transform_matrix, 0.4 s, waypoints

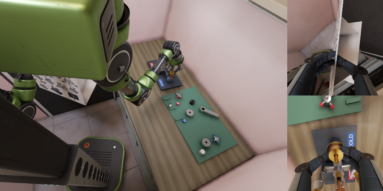R 527 -552 964, 0 1 -100, -35 94 1, 25, tips 0 -21 145, 12 21 146, -12 21 146. L 406 223 1072, -4 29 -96, 94 -32 -13, 0, tips 0 7 144, 12 -6 146, -12 -7 146. Base. Camera -175 -321 1671, 56 -4 -82, 5 -100 8
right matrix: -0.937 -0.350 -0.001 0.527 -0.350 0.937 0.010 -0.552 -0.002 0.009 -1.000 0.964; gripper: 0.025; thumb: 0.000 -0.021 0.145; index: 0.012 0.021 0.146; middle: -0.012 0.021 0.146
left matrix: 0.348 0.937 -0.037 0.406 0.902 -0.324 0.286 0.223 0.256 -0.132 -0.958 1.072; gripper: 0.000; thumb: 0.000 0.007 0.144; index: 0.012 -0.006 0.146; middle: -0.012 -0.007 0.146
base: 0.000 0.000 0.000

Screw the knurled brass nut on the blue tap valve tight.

right matrix: -1.000 0.010 -0.005 0.526 0.010 1.000 0.003 -0.551 0.005 0.003 -1.000 0.966; gripper: 0.010; thumb: 0.000 0.007 0.131; index: 0.012 -0.002 0.137; middle: -0.012 -0.002 0.137
left matrix: 0.347 0.937 -0.035 0.406 0.902 -0.324 0.285 0.223 0.256 -0.131 -0.958 1.073; thumb: 0.000 -0.017 0.130; index: 0.012 0.018 0.131; middle: -0.012 0.017 0.132
